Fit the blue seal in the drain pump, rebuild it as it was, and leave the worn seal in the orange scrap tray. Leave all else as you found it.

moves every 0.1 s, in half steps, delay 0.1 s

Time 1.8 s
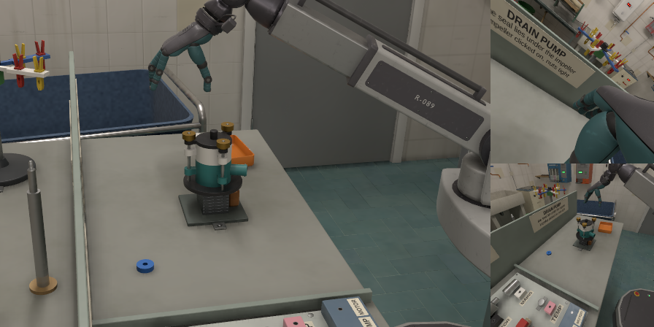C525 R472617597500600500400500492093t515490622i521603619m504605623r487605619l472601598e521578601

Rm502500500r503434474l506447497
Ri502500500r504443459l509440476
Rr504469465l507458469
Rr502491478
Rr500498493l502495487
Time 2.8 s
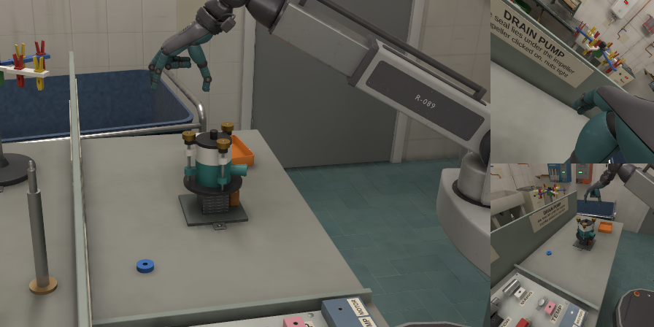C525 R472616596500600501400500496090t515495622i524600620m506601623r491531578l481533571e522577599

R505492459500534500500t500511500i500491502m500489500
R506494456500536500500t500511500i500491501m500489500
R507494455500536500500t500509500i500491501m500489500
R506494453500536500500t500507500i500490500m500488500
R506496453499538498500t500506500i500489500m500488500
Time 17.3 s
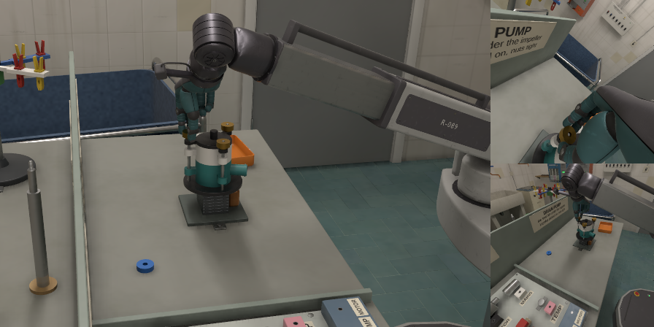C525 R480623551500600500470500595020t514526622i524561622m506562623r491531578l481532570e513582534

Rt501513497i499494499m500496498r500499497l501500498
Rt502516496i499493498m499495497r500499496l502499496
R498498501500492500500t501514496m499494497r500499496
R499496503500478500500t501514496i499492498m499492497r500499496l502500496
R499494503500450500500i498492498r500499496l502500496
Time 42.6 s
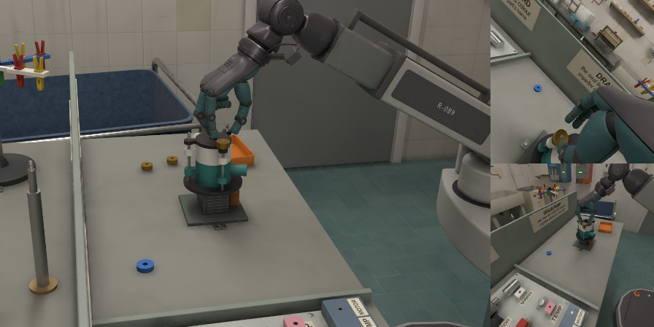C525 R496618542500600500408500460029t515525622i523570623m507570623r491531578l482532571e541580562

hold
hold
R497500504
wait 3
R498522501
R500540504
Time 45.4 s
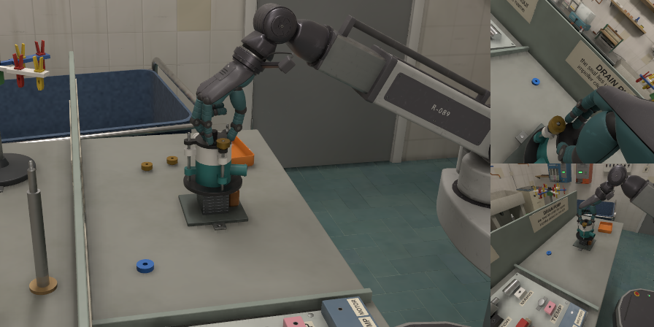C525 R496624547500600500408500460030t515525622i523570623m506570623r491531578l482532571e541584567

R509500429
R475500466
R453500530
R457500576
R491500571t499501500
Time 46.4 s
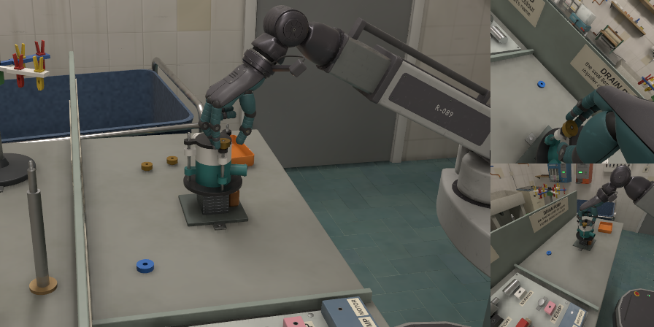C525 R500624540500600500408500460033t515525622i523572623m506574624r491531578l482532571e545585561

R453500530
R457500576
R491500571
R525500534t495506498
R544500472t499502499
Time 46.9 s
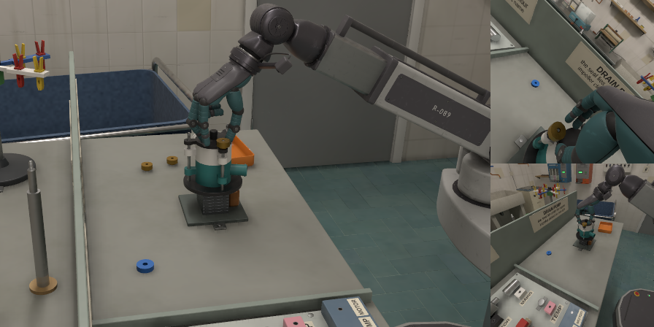C525 R493624546500600500408500460031t516524623i523570623m506570623r491531578l482532571e539584566

R539500426
R509500429
R475500466
R453500530t500499500
R457500576
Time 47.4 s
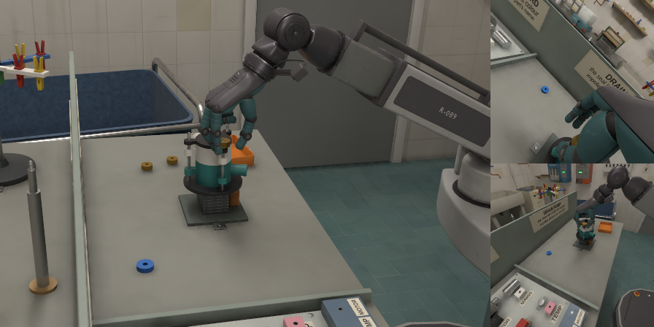C525 R498624535500600500408500460029t515526622i523570623m506570623r491531578l482532571e543584557

R491500571
R525502534t495506499
R544500472t499502500
R540500428t500501500
R508500432
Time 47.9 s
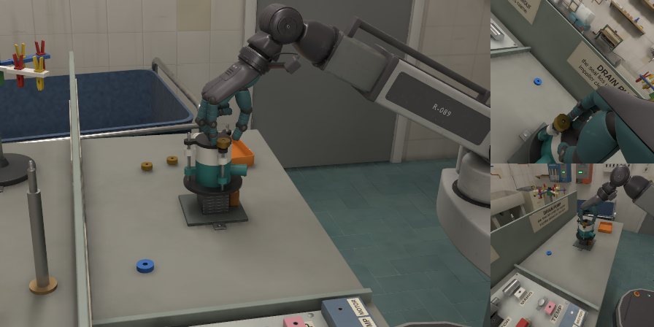C525 R498624545500600500408500460032t514525622i523575623m506570623r491531578l482532571e543585565

R473500467
R454500528
R456500574
R483500560
R507500521t495506499
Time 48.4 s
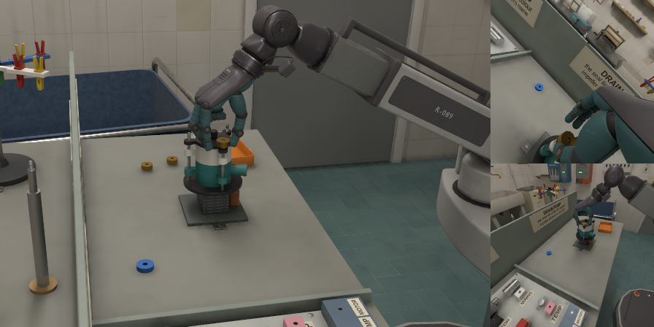C525 R493624543500600500408500460035t519520623i523570623m506570623r491531578l482532571e538584563

R515500499t499502500
hold
hold
hold
R508500514
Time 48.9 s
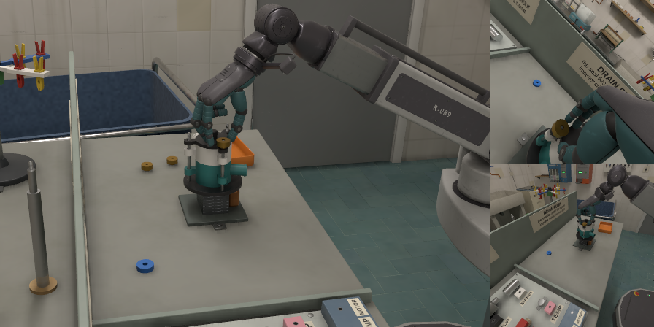C525 R495624545500600500408500460029t515525622i523570623m506570623r491531578l482532571e540584565

R516500516
R529500475
R532500430
R507500430
R473500467
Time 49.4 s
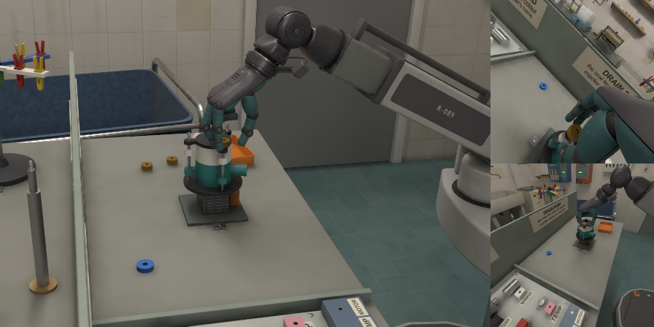C525 R500624538500600500408500460031t515525622i523571623m506573623r491531578l482532571e545584561

R453500530
R457500576
R493500570
R525500534
R544500472
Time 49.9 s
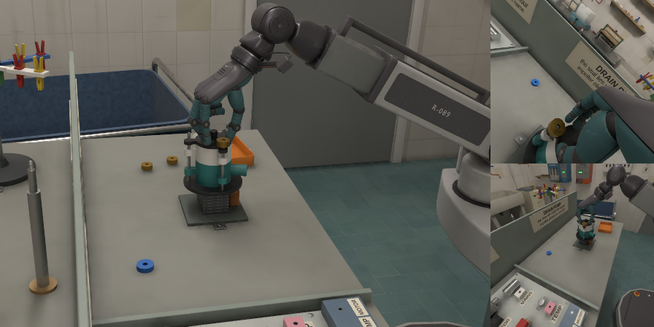C525 R494624547500600500408500460030t515524622i523570623m506570623r491531578l482532571e539584566

R540500428
R507502430
R473500467
R455500529
R457500576
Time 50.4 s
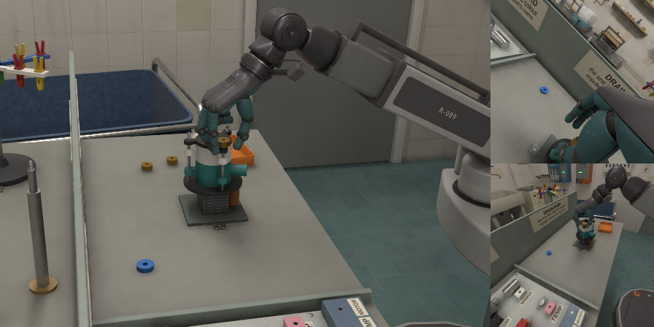C525 R496624536500600500408500460030t515525622i523570623m506570623r491531578l482532571e542584557

R491500571
R525500534
R545500471
R539500426
R507500430
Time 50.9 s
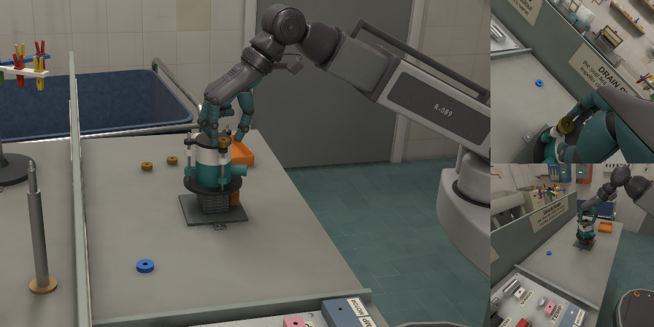C525 R499624542500600500408500460033t515525622i523574623m506573623r491531578l482532571e543584565

R474500469
R453500530
R457500576
R493500570
R525502534
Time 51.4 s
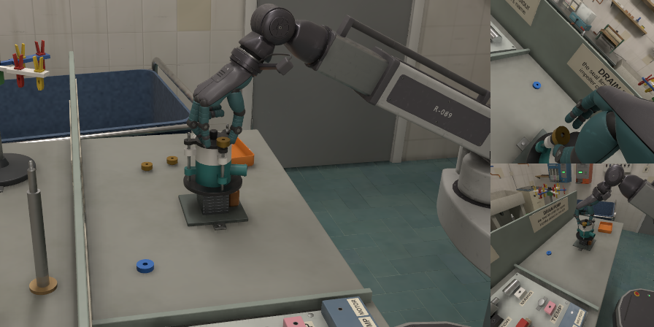C525 R493624545500600500408500460032t517522623i523570623m506570623r491531578l482532571e538584563

R544500472
R539500426
R507500430
R475500466
R455500529
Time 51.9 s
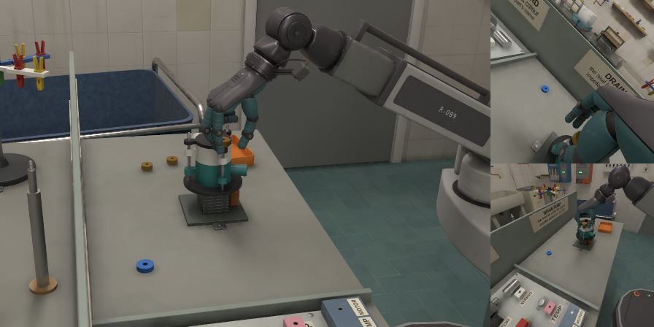C525 R499624536500600500408500460030t515525622i523570623m506570623r491531578l482532571e545584558

R457500576
R491500571
R524500535
R544500472
R539500426
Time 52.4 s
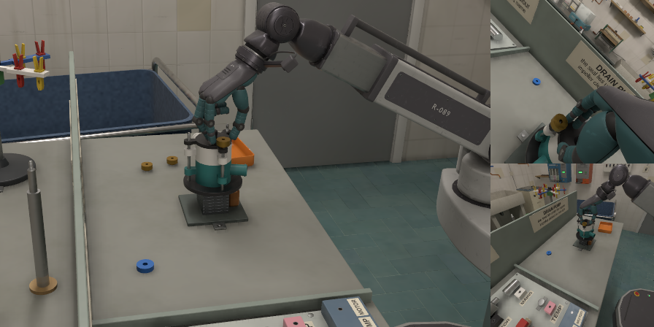C525 R497623547500600500408500460030t515525622i523571623m506570623r491531578l482532571e541584567

R509500429
R475500466
R455500529
R456500574
R484500559
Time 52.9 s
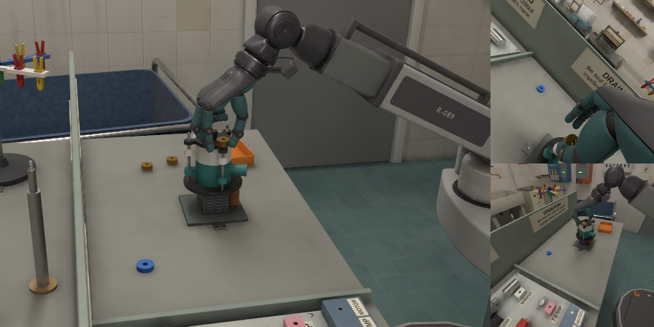C525 R494624540501600500408500460033t519522623i523570623m506570623r491531578l482532571e540584559

R508502519
R520500487
R516498475
R508500482
hold
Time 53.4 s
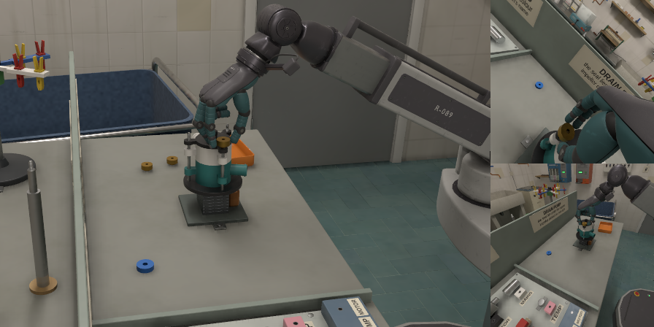C525 R496623542500600500408500460030t515525622i523570623m506570623r491531578l482532571e541584563

hold
Rt500502500i500497500m500499500
Rt500506500i500494500m500496500
Rm500496500
Rt500505499i500494499m500496500
Rt500500499i500494499m500496500
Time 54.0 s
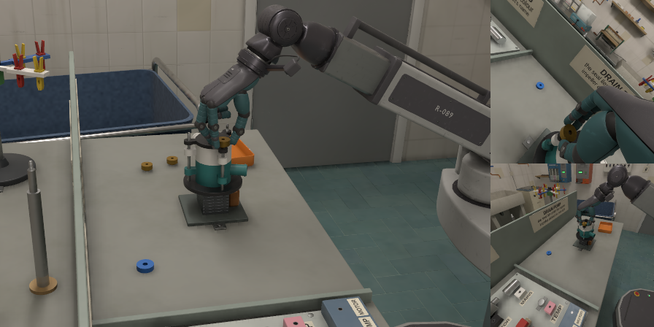C525 R496624542500600500408500460021t515529622i523565623m506566623r491531578l482532571e542584562

Ri500499500m500496500
Ri500501500m500495500
Rt501505499i500499500m500499500
Rt501512497i499496499m500497498r500499497l501500497
Ri499495499r500499496l502499496
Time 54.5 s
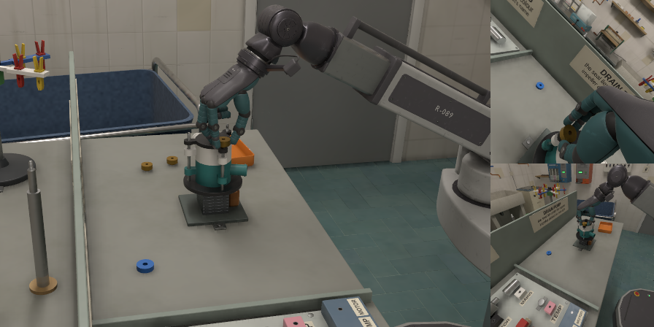C525 R496624542500600500408500460020t515528622i524563623m506564623r491531578l482532571e541584562

R499498503500498500500t501509498i499496499m500496498r500499496
R499496503500486500500t501509497i499495499m500494498r500499496l502499496
R496494502500466500500t501511497i499494499m500493498r500499496l502499496
R496496502500434500500r500499496
R497498504500414500500t501513496i499493498m500492497r500499496l501499496
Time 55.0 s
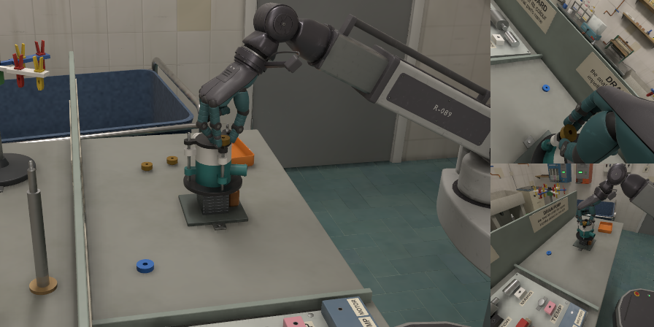C525 R496623542500600500417500444018t515530622i523563623m506564623r492530573l484531564e540583564

R497500504498440501500t501515495i499492498r500499496
R496500502497478499500t501517494i499492498m499491496r500499496l500500497
R499500503499496498500t501518494r500499496
Rr500499496l500501498
R498496501t501516494m500492497r500500496
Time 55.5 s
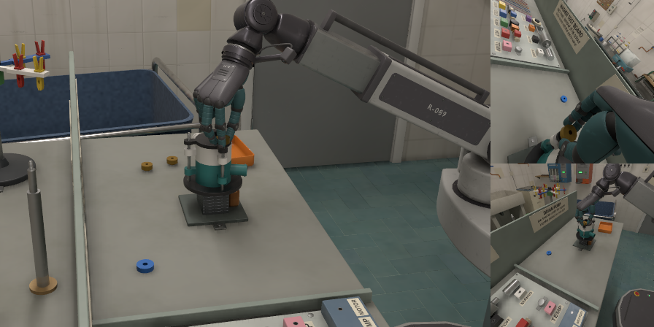C525 R496623542500600500442500418017t515531622i524562623m506563622r492528568l483530559e531583571

R498484501t500514495i499493498l500501498
R499474498500502500500m500493497
R502478487500504500500t500513496i499494499r500500497
R507492471500508500500t501512496r500501497
R512512450500512500500
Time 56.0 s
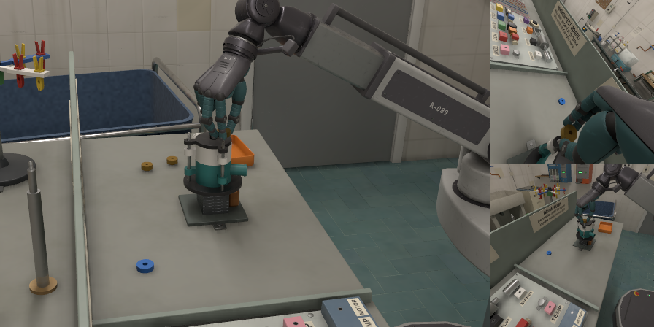C525 R497619540500600500440500420017t514531622i524562623m506564623r492528565l483531557e532579569

R515530435500516500500
R518546424500518500500i499495499m500493498
R521556418500520500500
R522562415498522501500m500494498
R519564419498522501500t501512497
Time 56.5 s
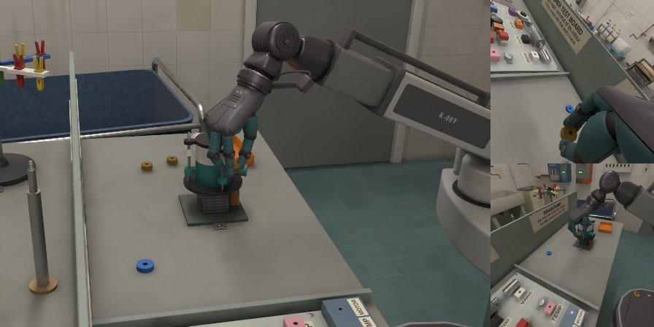C525 R502630520500600500428501431017t514530622i523562623m506564623r492529564l483531556e539587552

R519568421500522500500
R520572423500522500500
R519574426498522501500
R516576434498522501500
R512572448498518501500
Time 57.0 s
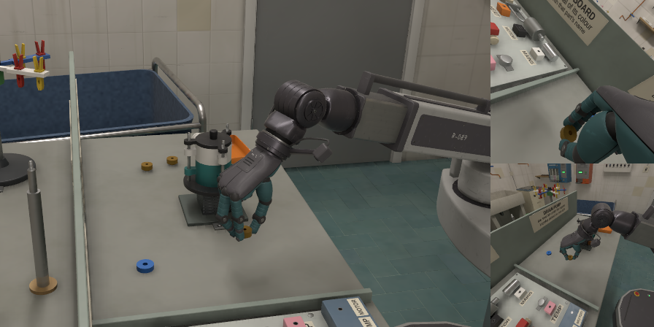C525 R507649499500600500415500447018t514530622i523562623m506564623r492529564l483531556e548604531

R508564464500514500500
R504548482500510500500
R502534495500506500500t501509497i500497499m500495498
R500518500t500503499i500499500m500498499r500500499
R498508501t500499500i500501500m500501500r500500501
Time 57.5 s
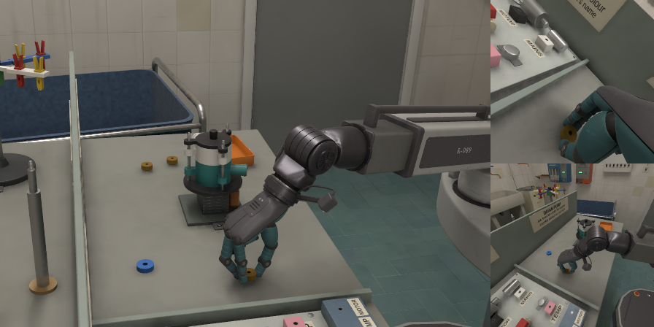C525 R509663492500600501410500456018t514530622i524562623m506564623r492529564l483531556e552616522

Rr499500500
Rt500499500i500501500m500501500r500500499
Rt500498500i500501500m500501500r500500499
Rt500496500i500503500m500503500
R499500503t501492501i499509500m500507500r500500503l500500504
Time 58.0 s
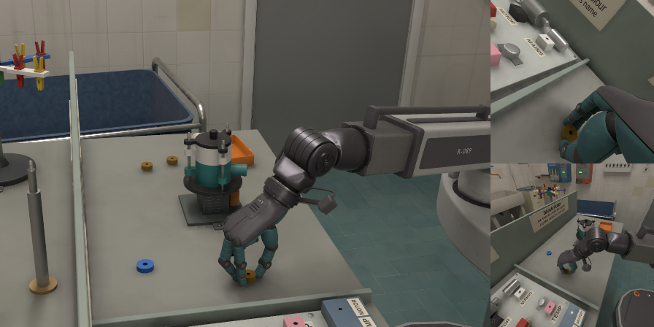C525 R509663491500600500410500456021t514529622i524564623m506566623r492529564l483531557e552617521

Rt501488501i500510500m500511500r500499505l500500505
Rt501489500r499501509l500500509
Rt501491500m500503500l500500505
R498500501i500501500m500499500l500500506
Rr500501503l500500505
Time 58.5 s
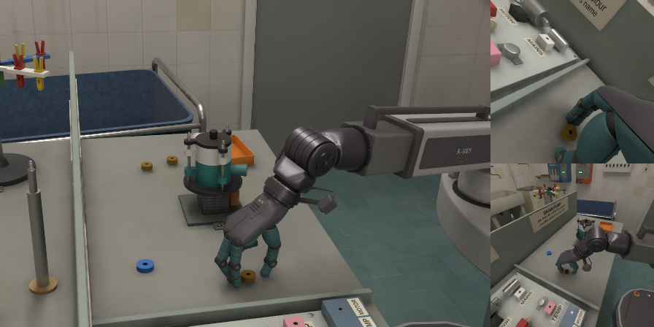C525 R509663492500600500410500456043t515517622i524574623m506576623r492529573l482531564e552617522

R499496503t499500500i500497500m500498500r500502504l500502506
R497482504t499505500i500496500m500496500
R496466509499502498500m500496500
R491452525499504498500t500506500
R486440544500504500500t500505500l500500501
